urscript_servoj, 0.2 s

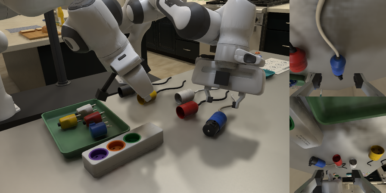R joints 22 45 4 69 24 54 -69, 763 28 113, 7 45 -89, -99 15 0, 54. L joints 10 58 -9 50 30 64 -72, 876 226 70, 15 -35 -93, 92 40 0, 62. Camera 1352 -289 400, -80 44 -41, 51 86 -6
servoj([0.3903, 0.7775, 0.0710, 1.2042, 0.4261, 0.9363, -1.2062]) # right
rq_move(83) # right
servoj([0.1715, 1.0158, -0.1494, 0.8734, 0.5222, 1.1120, -1.2588]) # left
rq_move(56) # left

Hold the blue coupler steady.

servoj([0.1755, 1.0792, -0.1392, 0.8256, 0.5195, 1.0904, -1.2500]) # left
